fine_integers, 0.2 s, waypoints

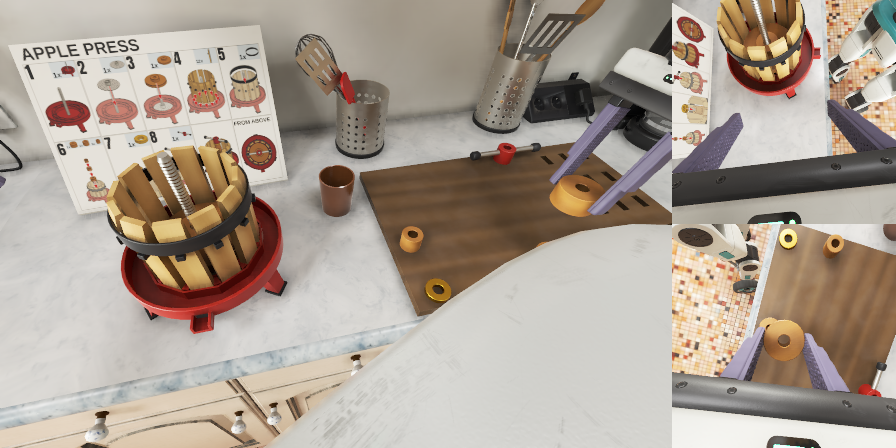R 190 -526 155, 7 24 -97, 95 -30 0, 57. L 530 130 219, -15 -48 -86, -96 29 0, 128. Base. Head -37 48. Camera 133 -47 453, 54 -40 -74, -60 -80 0
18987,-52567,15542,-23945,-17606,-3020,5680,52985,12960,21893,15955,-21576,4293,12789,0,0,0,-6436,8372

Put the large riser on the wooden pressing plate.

22703,-47121,17537,-23874,-17550,-3174,4704,52994,12957,21885,15954,-21576,4295,12789,-2,-9,-2,-6429,8372
